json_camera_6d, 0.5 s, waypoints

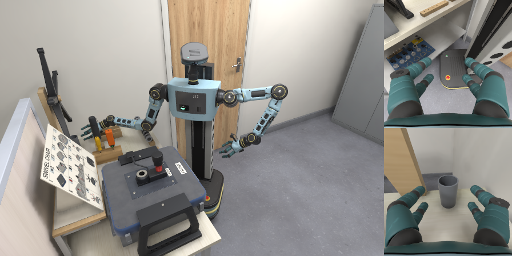R -805 43 1630, -88 45 -16, -38 -47 79, 82, tips 18 -49 131, 19 49 131, -19 49 131, -19 -49 131. L 210 150 1438, -74 38 56, 35 -50 80, 59, tips 19 38 131, 19 -37 131, -19 -37 131, -19 37 131. Base. Camera 1635, -2 -85 -52
{"right": {"position": [-0.805, 0.043, 1.630], "rotation": [-0.282, -0.758, -0.588, -0.382, -0.474, 0.794], "gripper": 0.082, "thumb": [0.018, -0.049, 0.131], "index": [0.019, 0.049, 0.131], "middle": [-0.019, 0.049, 0.131], "ring": [-0.019, -0.049, 0.131]}, "left": {"position": [0.210, 0.150, 1.438], "rotation": [-0.579, -0.781, -0.235, 0.346, -0.496, 0.796], "gripper": 0.059, "thumb": [0.019, 0.038, 0.131], "index": [0.019, -0.037, 0.131], "middle": [-0.019, -0.037, 0.131], "ring": [-0.019, 0.037, 0.131]}, "base": [0.000, 0.000, 0.000]}

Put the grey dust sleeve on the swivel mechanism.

{"right": {"position": [-0.870, 0.093, 1.629], "rotation": [-0.281, -0.763, -0.582, -0.341, -0.488, 0.804], "gripper": 0.082, "thumb": [0.018, -0.049, 0.131], "index": [0.019, 0.049, 0.131], "middle": [-0.019, 0.049, 0.131], "ring": [-0.019, -0.049, 0.131]}, "left": {"position": [0.210, 0.150, 1.438], "rotation": [-0.579, -0.781, -0.236, 0.346, -0.497, 0.796], "gripper": 0.060, "thumb": [0.019, 0.038, 0.131], "index": [0.019, -0.038, 0.131], "middle": [-0.019, -0.038, 0.131], "ring": [-0.019, 0.038, 0.131]}, "base": [0.000, 0.000, 0.000]}
